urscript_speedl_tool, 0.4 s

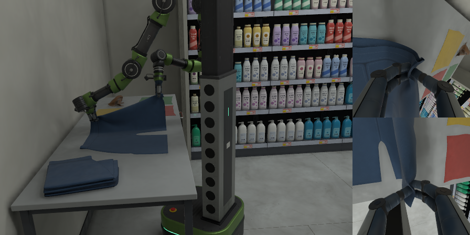R -125 433 1864, -7 97 24, -7 -24 97, 0, tips 0 -6 141, 12 8 144, -12 9 144. L -522 553 1841, 11 80 59, -10 -58 81, 0, tips 0 8 142, 12 -8 144, -12 -9 145. Base. Camera 1452, -1 30 95, 100 4 0

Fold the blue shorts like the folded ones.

speedl(in_tool([0.004, -0.005, -0.051, 0.00, 0.00, 0.00]), a=5) # right
rq_move(255) # right
set_thumb([0.000, 0.000, 0.000]) # right
set_index([0.000, 0.000, 0.000]) # right
set_middle([0.000, 0.000, 0.000]) # right
speedl(in_tool([-0.003, 0.009, -0.011, 0.00, 0.00, 0.00]), a=5) # left
rq_move(255) # left
set_thumb([0.000, 0.000, 0.000]) # left
set_index([0.000, 0.000, 0.000]) # left
set_middle([0.000, 0.000, 0.000]) # left
set_base([0.000, 0.000, 0.000])
